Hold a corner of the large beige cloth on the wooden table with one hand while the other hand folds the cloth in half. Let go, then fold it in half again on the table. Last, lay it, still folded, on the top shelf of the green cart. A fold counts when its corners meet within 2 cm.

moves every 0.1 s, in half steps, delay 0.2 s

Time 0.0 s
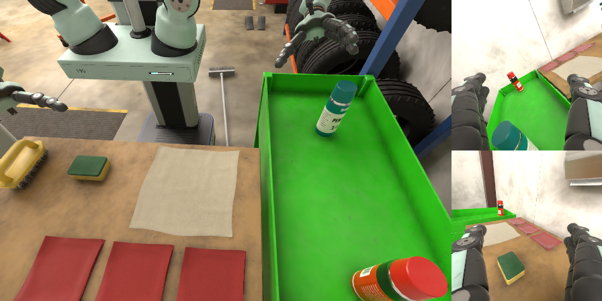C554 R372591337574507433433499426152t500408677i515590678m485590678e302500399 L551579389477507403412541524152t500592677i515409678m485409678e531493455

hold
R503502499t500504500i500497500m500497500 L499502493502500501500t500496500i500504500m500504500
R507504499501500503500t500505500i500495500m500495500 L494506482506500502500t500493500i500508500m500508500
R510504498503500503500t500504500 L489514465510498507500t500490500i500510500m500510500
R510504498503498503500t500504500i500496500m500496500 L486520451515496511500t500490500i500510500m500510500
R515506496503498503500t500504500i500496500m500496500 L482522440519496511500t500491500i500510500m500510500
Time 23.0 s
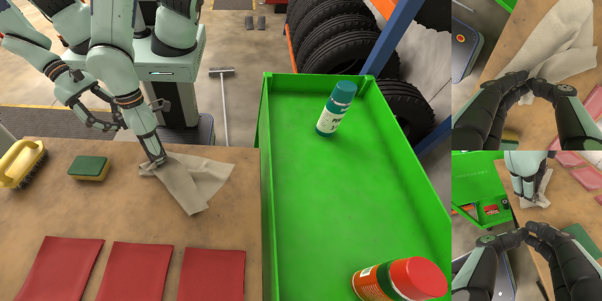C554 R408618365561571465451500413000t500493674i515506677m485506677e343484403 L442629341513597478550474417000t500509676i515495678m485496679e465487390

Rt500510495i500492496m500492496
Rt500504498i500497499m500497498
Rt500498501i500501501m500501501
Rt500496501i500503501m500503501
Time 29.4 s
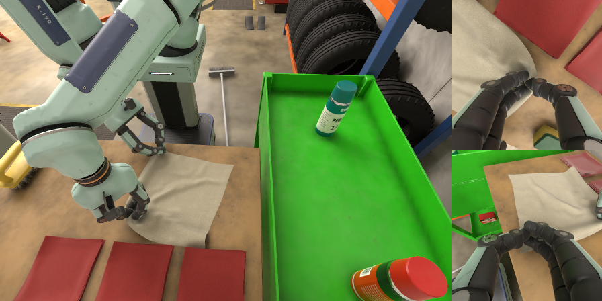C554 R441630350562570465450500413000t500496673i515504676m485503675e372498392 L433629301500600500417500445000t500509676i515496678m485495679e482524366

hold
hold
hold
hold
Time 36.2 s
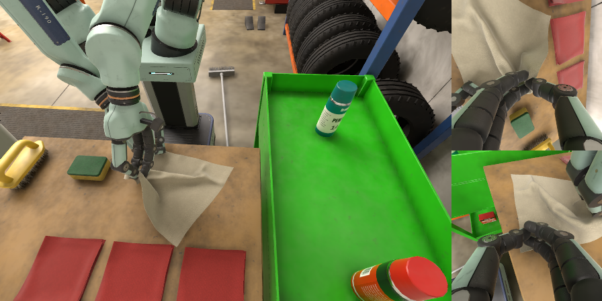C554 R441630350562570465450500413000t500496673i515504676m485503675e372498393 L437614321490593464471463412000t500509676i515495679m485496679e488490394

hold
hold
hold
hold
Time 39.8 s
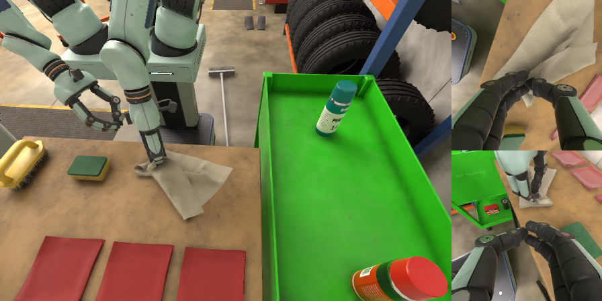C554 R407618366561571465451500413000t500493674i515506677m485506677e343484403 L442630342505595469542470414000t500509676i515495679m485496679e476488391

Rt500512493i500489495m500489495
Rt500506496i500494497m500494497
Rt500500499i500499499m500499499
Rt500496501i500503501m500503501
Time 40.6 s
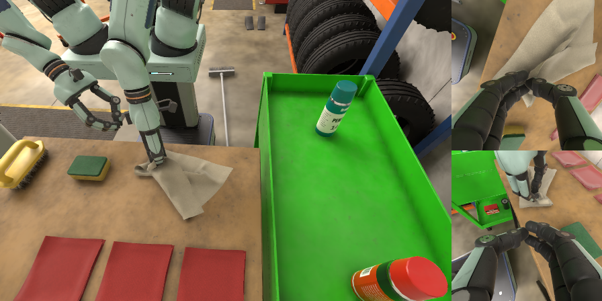C554 R407618366561571465451500413000t500492674i515507677m485507677e343484403 L442630342505595469542470414000t500509676i515495679m485496679e476488391

Rt500514494i500489495m500489495 Lt500503497i500494497m500494497
Rt500523487i500481490m500481490 Lt500517500i500482499m500481499
Rt500517491i500486493m500486493 Lt500520502i500480501m500479500
Rt500510495i500491496m500491496
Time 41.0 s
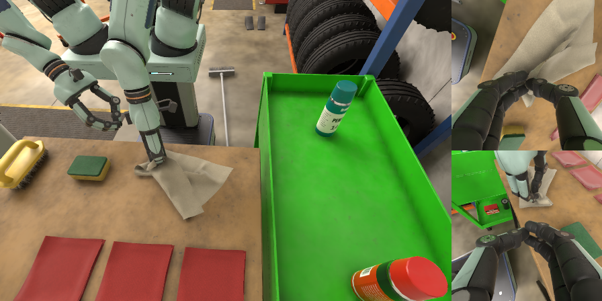C554 R407618366561571465451500413000t500494673i515505677m485505677e343484403 L442630342505595469542470414000t500509675i515493677m485494678e476488391

Rt500504498i500496498m500496498 Lt500505501i500494501m500493501
Rt500498500i500501500m500501500 Lm500499500
Rt500495501i500503501m500503501
hold
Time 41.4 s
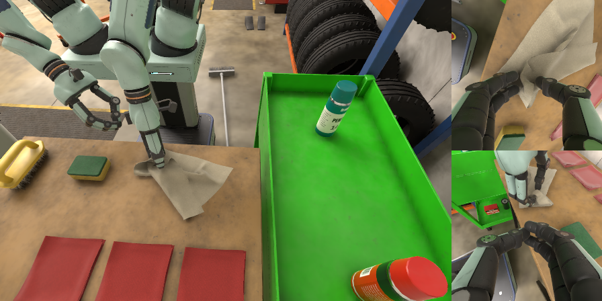C554 R407618366561571465451500413000t500495673i515505677m485505676e343484403 L442630342505595469542470414031t500528676i515475678m485474678e476488391

hold
Rt500504499i500497499m500497499
Rt500515494i500488495m500488495
Rt500524488i500481491m500481491 L500498500t500502500i500498500m500499500
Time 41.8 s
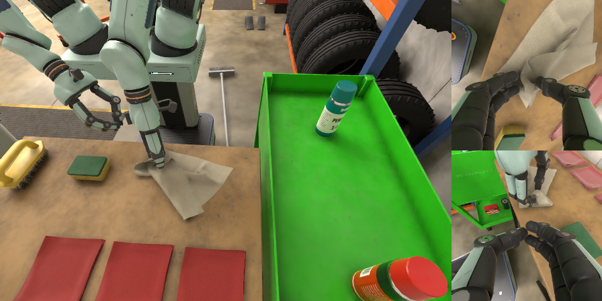C554 R407618366561571465451500413000t500491674i515507677m485507677e343484403 L442630342505595469542470414030t500527677i515475678m485474678e476488391

Rt500518491i500485493m500485493 L499492502t500505500i500494500m500495500
Rt500511494i500490495m500490495 L498484504t500507500i500492500m500493500
Rt500505498i500495498m500495498 L500468504i500494500
Rt500499500i500499500m500499500 L503456503502502501500i500497500
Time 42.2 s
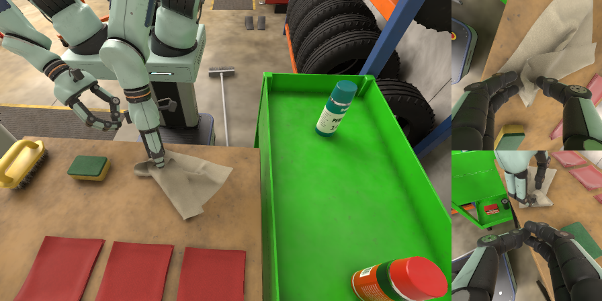C554 R407618366561571465451500413000t500496673i515504676m485504676e343484403 L441629342505595469542470415037t500531677i515471678m485471678e476488391

Rt500496501i500503501m500503501 L510456487503510499500
L518466468503516497500
L526480450506522496500e538512499
L531486437509526495500
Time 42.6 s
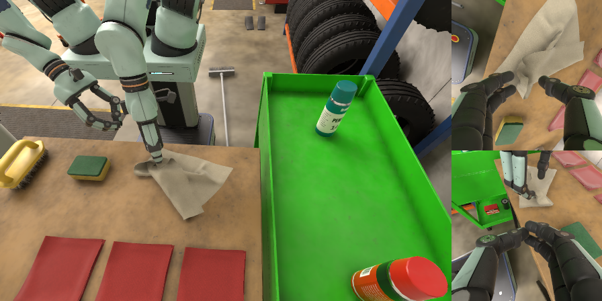C554 R407618366561571465451500413000t500493674i515506677m485506677e343484403 L442621342504595470540471413045t500534677i515467678m485467678e479483397

Rt500510495i500491496m500491496 L536490431509528495500
Rt500520490i500483492m500483492 L538490427507530494500
Rt500523487i500481490m500481490 L539490425507532494500
Rt500516492i500487494m500487494 L539488423507532494500
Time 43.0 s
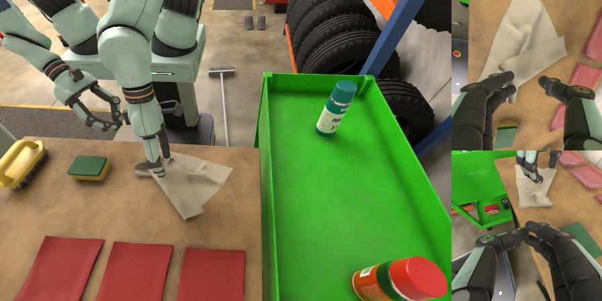C554 R407618366561571465451500413000t500493674i515506677m485506677e343484403 L449618330503597475523475406045t500535677i515467678m485467678e487487396

Rt500509495i500492496m500492496 L539490425506532496500
Rt500504498i500496498m500496498 L535490428506530496500
Rt500498500i500501500m500501500 L530492441504524495500
Rt500495502i500503501m500503501 L520494459503518497500
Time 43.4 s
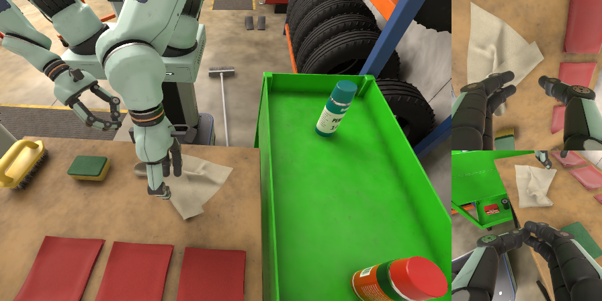C554 R407618366561571465451500413000t500496673i515505677m485505676e343484403 L458615312501598480497480402045t500535677i515467678m485467678e494496390

L511498479501510498500
L503498493
Rt500500501i500500501m500500501
Rt500511495i500491496m500491496
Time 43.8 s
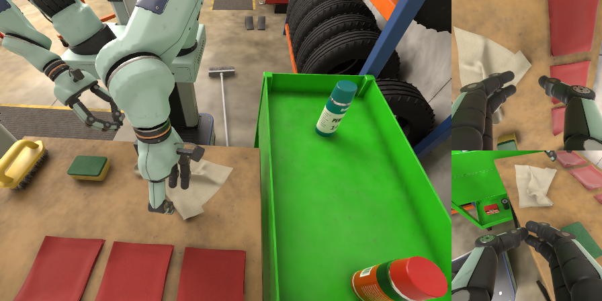C554 R407618366561571465451500413000t500491675i515507677m485507677e343484403 L462614305500599483485483403045t500535677i515467678m485467678e497502386

Rt500521489i500483492m500483492 L500500500
R506498496t500524486i500481490m500481490 L503504499504502500500
R513498490t500516491i500487493m500487493 L506512501510504498500
R528498481t500510495i500492496m500492496 L512522503519506497500
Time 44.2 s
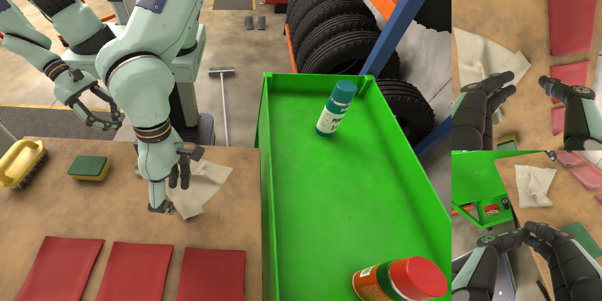C554 R407618366561571465451500413000t500495673i515504676m485504676e343484403 L462614305500599483485483403045t500535677i515467678m485467678e497502386

R542498472t500504497i500496498m500496498 L516528503526510496500
R551498467t500498500i500501500m500501500 L518534503530512496500
R555496463t500496501i500503501m500503501e531510489 L516536503530512496500e494566454
R555496463e529510488 L514534504528512497500e500570459
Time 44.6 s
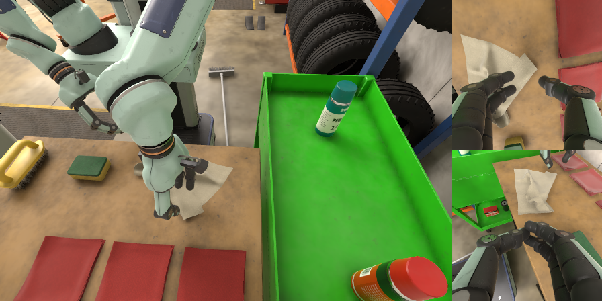C554 R412618362562571465451500413000t500495673i515505677m485505677e347484402 L464618305502600495481495402045t500535677i515467678m485467678e496508381

R557496463e531512489 L512532503521508496500e503566467
R557496463t500499501 L510530502512506497500e505550478
R554496465t500510496i500491497m500491497 L504526502505502498500e506534487
R543496471t500520489i500483492m500483492 L498522499e503522493
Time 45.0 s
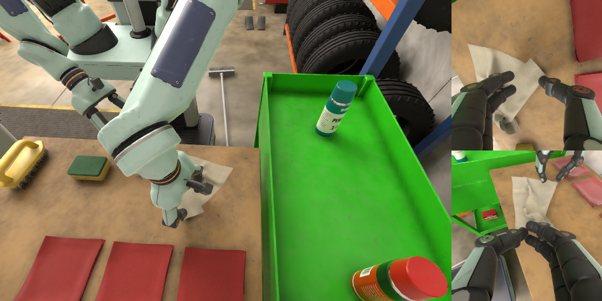C554 R426617353561571466451500413000t500492674i515507677m485507677e353486400 L468626307505599515473516405045t500535677i515467678m485467678e496522372

R530496480t500523486i500481490m500481490 L493520497500502500500
R515496489t500516491i500487493m500487493 L488514493500506500500
R506498496t500510495i500492496m500492496 L479506489500512500500
Rt500504498i500497499m500497499 L471506487500514500500
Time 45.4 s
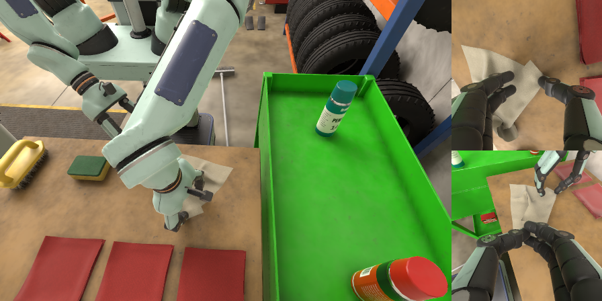C554 R434617348561571466451500413000t500496673i515504676m485504676e358489398 L467630306505598517471517406044t500533676i515467678m485467678e497528370

Rt500499501i500501501m500501501 L469506487500514500500t500503501
Rt500496501i500503501m500503501 L469506487500514500500t500504501
L470506489500514500500t500505502
Rt500497501 L475508492495510502500
